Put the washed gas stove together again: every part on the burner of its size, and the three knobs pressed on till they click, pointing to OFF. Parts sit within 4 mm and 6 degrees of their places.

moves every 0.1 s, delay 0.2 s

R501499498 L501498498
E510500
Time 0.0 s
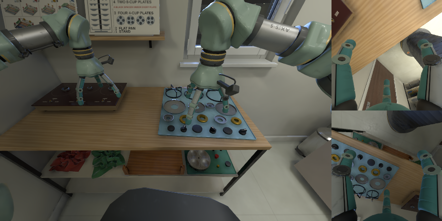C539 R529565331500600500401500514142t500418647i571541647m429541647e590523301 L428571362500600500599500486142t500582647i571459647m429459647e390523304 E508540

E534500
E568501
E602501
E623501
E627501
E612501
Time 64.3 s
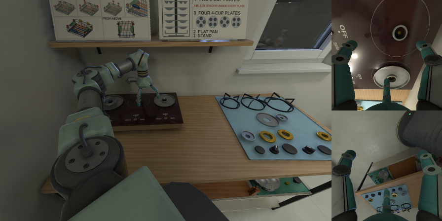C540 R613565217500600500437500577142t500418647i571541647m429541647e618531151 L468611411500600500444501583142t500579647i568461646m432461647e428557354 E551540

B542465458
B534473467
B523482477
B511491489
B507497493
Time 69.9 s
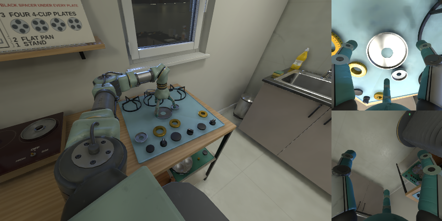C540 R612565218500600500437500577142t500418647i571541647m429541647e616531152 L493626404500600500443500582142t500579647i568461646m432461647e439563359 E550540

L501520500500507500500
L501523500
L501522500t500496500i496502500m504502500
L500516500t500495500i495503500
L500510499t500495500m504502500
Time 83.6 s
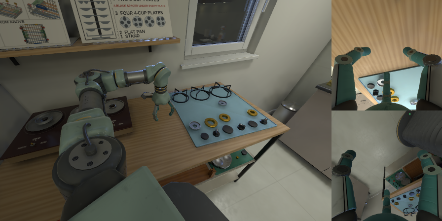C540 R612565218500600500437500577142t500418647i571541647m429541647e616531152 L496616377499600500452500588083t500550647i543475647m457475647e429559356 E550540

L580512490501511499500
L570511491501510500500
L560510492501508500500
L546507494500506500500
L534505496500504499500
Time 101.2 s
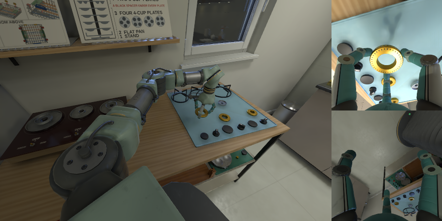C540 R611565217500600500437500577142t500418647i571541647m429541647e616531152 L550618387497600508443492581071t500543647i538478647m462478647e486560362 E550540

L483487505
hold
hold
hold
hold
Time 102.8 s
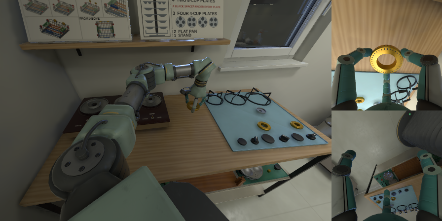C539 R613564218501600500437501577142t500418647i571541647m429541647e620531152 L542611392495599512428488569071t500543647i538478646m462478647e481556364 E551540

Li479512494m522512494 B459530556
B463527551
B474519535
L511498495501500501500
hold
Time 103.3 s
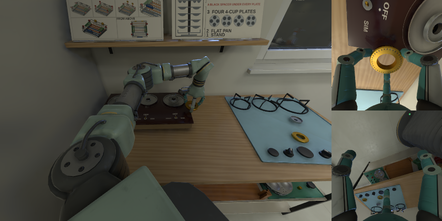C540 R610564217501600499436501577142t500418647i571541647m429541647e617530151 L538611391495599511428488568071t500543647i538478646m462478646e475555363 E550540

hold
hold
hold
hold
L492497500
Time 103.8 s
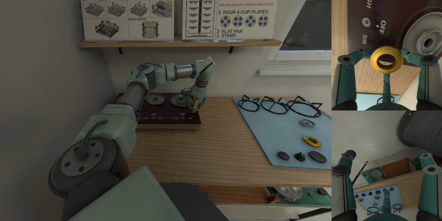C539 R612567218498600500437499577142t500418647i571541647m429541647e613531153 L539612391493599512428486568071t500543647i538478646m462478646e473555364 E550540

hold
hold
hold
hold
hold
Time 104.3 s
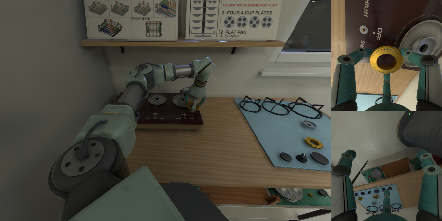C540 R612565217500600500437500577142t500418647i571541647m429541647e617531152 L540612391494599512428487568071t500543647i538478646m462478646e476555364 E550540

hold
hold
L491495502
L482492506
L462486513
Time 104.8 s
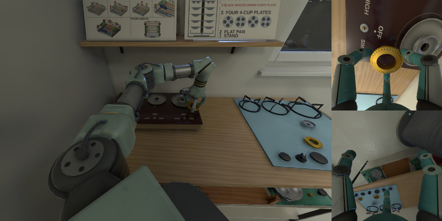C540 R611565217500600500437500577142t500418647i571541647m429541647e616531152 L539612391494599512428487568071t500543647i538478646m462478646e475555364 E550540

L443482519
L427483525
L418488528
L414497529
L414503529
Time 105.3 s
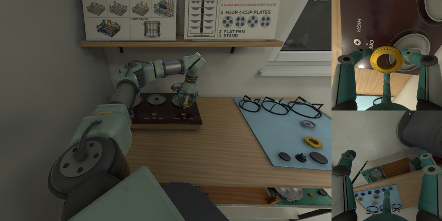C540 R611565217500600500437500577142t500418647i571541647m429541647e616531152 L525608396494599512428487568071t500543647i538478646m462478646e463553364 E550540

L416507529
L418508528
L420506527
L422503526
L424500525
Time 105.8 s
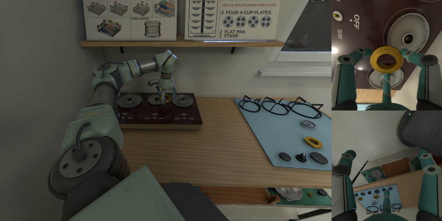C540 R612565217500600500437500577142t500418647i571541647m429541647e616531152 L494609408494599512428487568071t500543647i538478646m462478646e440554360 E550540

L427499524
L434498522m523511494
L443498519
L455498515
L467498510
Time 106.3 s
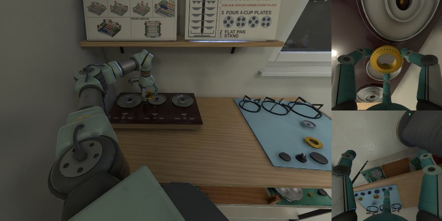C540 R612565218500600500437500577142t500418647i571541647m429541647e617531152 L466610418494599512428488568071t500543647i538478646m462478647e427555354 E550540

L479498506
L488497503
hold
L497497499
hold
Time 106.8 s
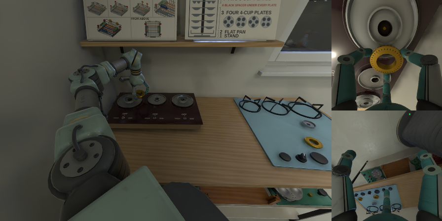C540 R612565218500600500437500577142t500418647i571541647m429541647e617531152 L454610423494599512428488568071t500543646i538478646m462477647e424555353 E550540

hold
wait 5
L502497497m522513494
hold
hold
hold
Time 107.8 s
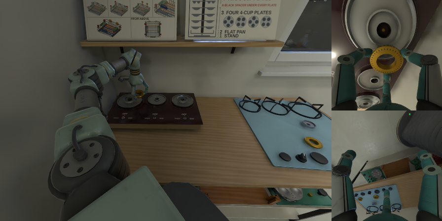C540 R612565218500600500437500577142t500418647i571541647m429541647e617531152 L453610423494599512428487568071t500543646i538478646m462478647e424555353 E550540

hold
L495498497499500500500
L489498496498500500500
L478498493497500500500
L469498490496500500500
L463499488
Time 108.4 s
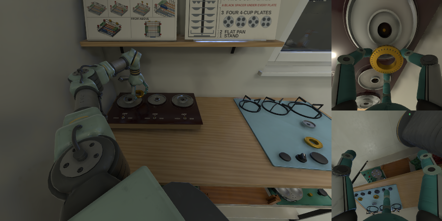C540 R612565218500600500437500577142t500418647i571541647m429541647e616531152 L453610422494599511428488568071t500543646i538478646m462478647e424555353 E550540

L464500488497500500500
L471502490
L480503493
L489503496499500501500
L495504497
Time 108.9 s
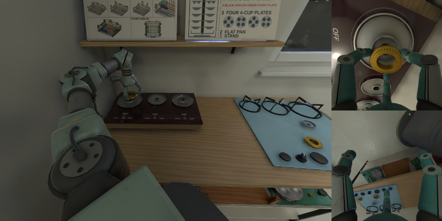C540 R612565218500600500437500577142t500418647i571541647m429541647e617531152 L441611419494600507428491569071t500543646i538478646m462478647e418556349 E550540

L498504498
L500504498
L501503497
L502501496
L503500495
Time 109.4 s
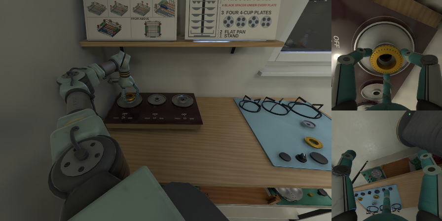C540 R612565218500600500437500577142t500418647i571541647m429541647e617531152 L438613418493600506428491569071t500543646i538478646m462478647e417556348 E550540

L503500495
L502500497499500498500
L500500499497500496500
L498500501495500494500
L498500501495500494500
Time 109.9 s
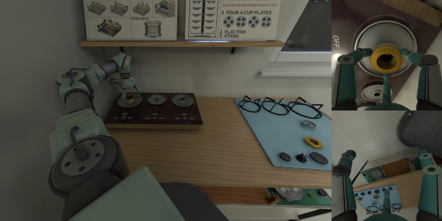C540 R612565218500600500437500577142t500418647i571541647m429541647e617531152 L439614417493600506428491569071t500543646i538478646m462478647e416556348 E550540

L498500501496500495500
hold
hold
hold
hold
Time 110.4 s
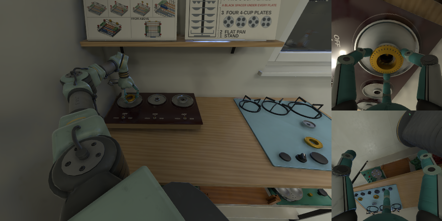C540 R612565218500600500437500577142t500418647i571541647m429541647e617531152 L438615418500600501428500569071t500543646i538478646m462478647e419556350 E550540

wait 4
L499499499
hold
hold
hold
Lt500488497i483508496m517509496
L500499498t500496499i494503499m506503499
Lt500501500i501500500m499500500
Lt500502500i502499500m498499500
Lt500503500i502498500m497498500
Li502499500
Lt500502500
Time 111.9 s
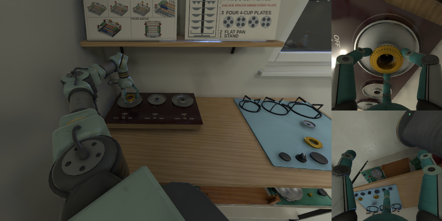C540 R612565218500600500437500577142t500418647i571541647m429541647e617531152 L438615418500600500428500569076t500545646i540477646m460477647e419556350 E550540

hold
L500497499t500504500i503498500m497498500
L500494499t500505500i504497500m496498500
L500489498i504498500
L504484496
L509480494
L517482489500502501500
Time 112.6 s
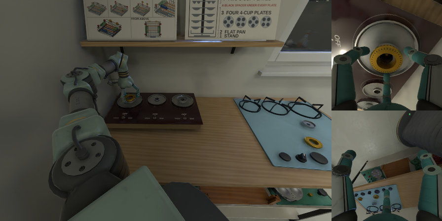C540 R612565218500600500437500577142t500418647i571541647m429541647e617531152 L438614418500600500428500569087t500552646i545474646m455474647e419556350 E550540

L524486486500504501500t500499500i498501500m502501500
L530492482500506500500i499500500m501500500
L533495481500508500500
L534497481500510500500
L534498481500512500500
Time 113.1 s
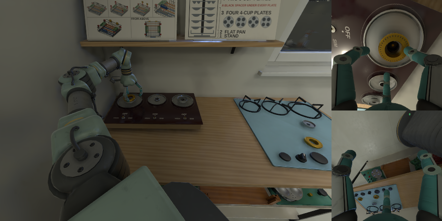C540 R612565218500600500437500577142t500418647i571541647m429541647e617531152 L445609414500600501430499572087t500552646i544474646m456474646e418555349 E550540

L533498481499514500500
L533498481499515500500
L535499480499514500500
L540500477500514500500
L550499472500512500500
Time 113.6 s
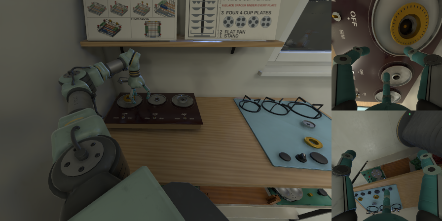C540 R612565218500600500437500577142t500418647i571541647m429541647e617531152 L458609408499600500443500582086t500551646i544474646m456474646e418555349 E550540

L559497467500511499500
Re501501501 L563495465500508499500e523496513
L559493467499506499500
L545493475
L529494483500502500500
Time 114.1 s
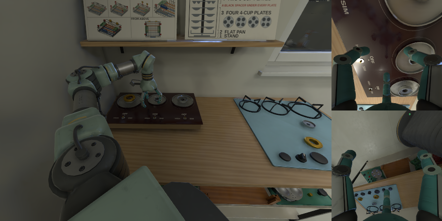C540 R612565218500600500437500577142t500418647i571541647m429541647e617531152 L478609397500600500456500590086t500551646i544474646m456474646e422556352 E550540

L515497490
hold
hold
hold
hold
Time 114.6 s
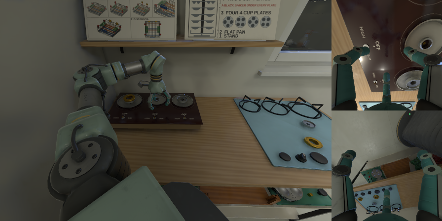C540 R612565218500600500437500577142t500418647i571541647m429541647e616531152 L487608392500600500458500591086t500551646i544474646m456474646e427554355 E550540

B501499499
B507495493
B517486481
L502498499 B530476466
B540467454
B547462447
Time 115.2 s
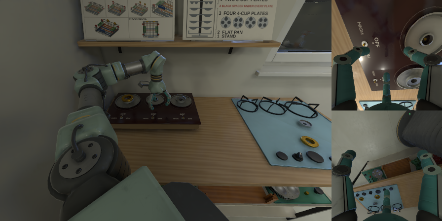C540 R612564218501600500437501577142t500418647i571541647m429541647e619531152 L488608392500600500458500591086t500551646i544474646m456474646e430554355 E551540

B549459445
B547461447
B541466453
B531475464
B519485477
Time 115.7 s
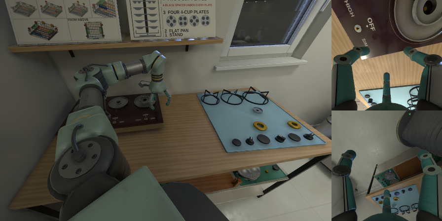C540 R612566217499600500437500577142t500418647i571541647m429541647e615531151 L487608392499600500458500591086t500551646i544474646m456474646e426554354 E550540

B509494489
B509497491
B519496483
B532492471
B543488461
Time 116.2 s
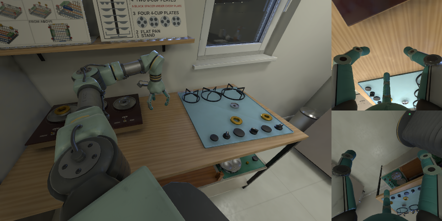C539 R611565217500600500436500577142t500418647i571541647m429541647e616531152 L486607392500600500458500591086t500551646i544474646m456474646e426554355 E550540

B550485455
B553484451
B553485451
B549486454
B543488459
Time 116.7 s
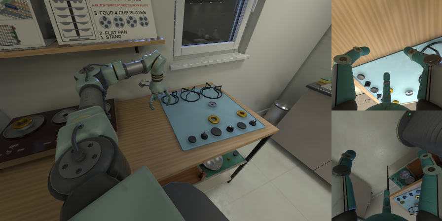C540 R612566217499600500437500577142t500418647i571541647m429541647e616531151 L488608392499600500458500591086t500551646i544474646m456474646e428554355 E550540

B534490467
B523494478
B511497490
hold
hold
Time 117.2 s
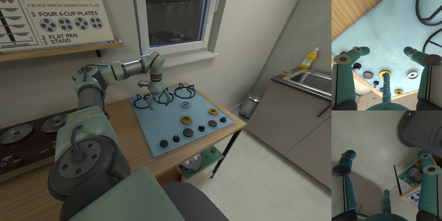C540 R611565217500600500437500577142t500418647i571541647m429541647e615531151 L486608392499600500458500591086t500551646i544474646m456474646e426554354 E550540

hold
hold
hold
hold
hold
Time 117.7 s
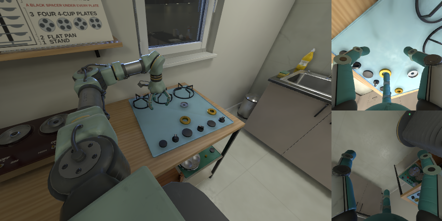C540 R612565218500600500437500577142t500418647i571541647m429541647e617531152 L488608392500600500458500591086t500551646i544474646m456474646e429554355 E550540

hold
hold
hold
hold
hold
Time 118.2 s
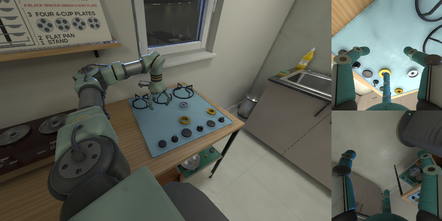C540 R612565218500600500437500577142t500418647i571541647m429541647e616531152 L487608392500600500458500591086t500551646i544474646m456474646e427554355 E550540

hold
L509502497
L520507495
L542516492
L560524490
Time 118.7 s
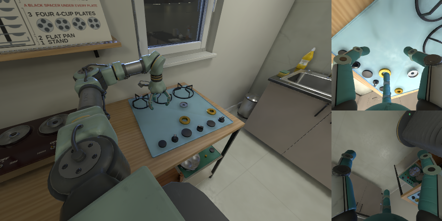C540 R612565218500600500437500577142t500418647i571541647m429541647e616531152 L487608392500600500458500591086t500551646i544474646m456474646e428554355 E550540

L573530488
L577532488
L572530488
L562525489
L548519490
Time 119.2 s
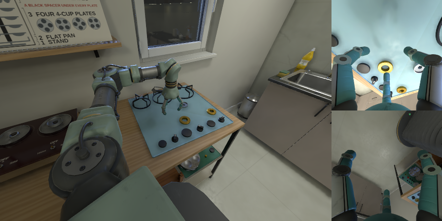C540 R612565218500600500437500577142t500418647i571541647m429541647e616531152 L508617389499600500458500591086t500551646i544474646m456474646e444557361 E550540

L536514492
L523509495
L513505497
L506501499
hold
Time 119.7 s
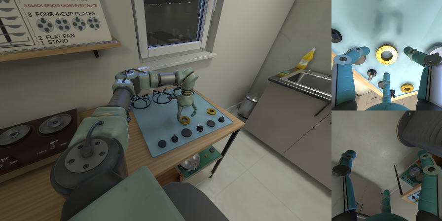C540 R611565217500600500437500577142t500418647i571541647m429541647e616531152 L527625386499600500458500591086t500551646i544474646m456474646e460561364 E550540

hold
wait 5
L498498500
hold
hold
L499499499
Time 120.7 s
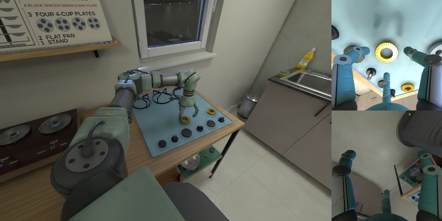C540 R612565217500600500437500577142t500418647i571541647m429541647e616531152 L528625386500600500458500591086t500551646i544474646m456474646e462562364 E550540

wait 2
L500502499
L500507499500500499500
L500515499
L499521499
L499524499
L499522499t500496500i496502500m504502500
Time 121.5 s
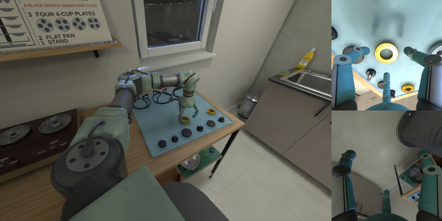C540 R612565217500600500437500577142t500418647i571541647m429541647e616531152 L528627386500600500458500591086t500551646i544474646m456474646e461563364 E550540

L499517498t500495500i496503500m504503500
L499511498t500495500i496503500m504503500
Lt500497500i496503500m504503500
Lt500491499i489506498m511506498
Lt500496500i495502500m505503500
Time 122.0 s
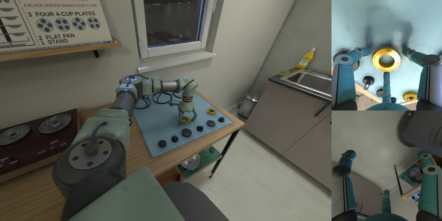C540 R612565217500600500437500577142t500418647i571541647m429541647e616531152 L528635386500600500458500591078t500547646i541476646m459476647e462567363 E550540

Lt500497500m502501500
Lm500500501
Lt500493499i492505499m508505499
Lt500487498i484509496m517510496
Lt500483496i479512493m522512493
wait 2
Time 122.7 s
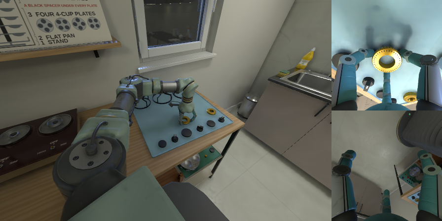C540 R612565217500600500437500577142t500418647i571541647m429541647e616531152 L528636386500600500458500591063t500540646i534480646m466481646e462567363 E550540

L499495499
L496490499
L487483499
L473478498
L452476496500499500500
L433477494500497500500
L418480493500495501500
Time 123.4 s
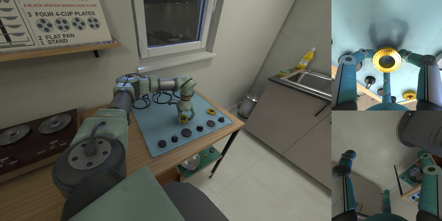C540 R611565217500600500437500577142t500418647i571541647m429541647e616531152 L524632386500600500458500591062t500539646i533481646m466481646e458565363 E550540

L411483493501493501500
L408485493501491501500
L407486492501489502500
L407486492501488502500
L407486492501486502500
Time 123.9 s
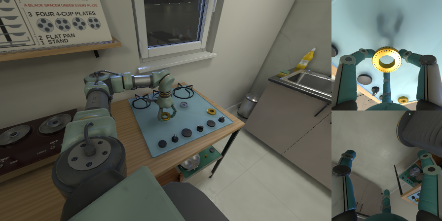C540 R612565217500600500437500577142t500418647i571541647m429541647e616531152 L494625384500600501451499587062t500539646i533481646m466481646e433560357 E550540

L407485492501485502500
L407485492502484502500e442488451
L407485492502484502500e447492449
L408486491502483502500e452493447
L408486491502482502500
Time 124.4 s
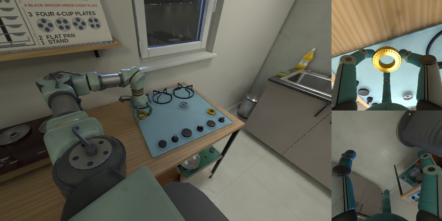C540 R612565218500600500437500577142t500418647i571541647m429541647e617531152 L459621382497600502436496577062t500539646i533481646m466481646e407554341 E550540

L408487491503482503500
L407486492503482503500
L407486492503483502500e473490452
L407485492503483502500e478492457
L407486492503484502500e481495459
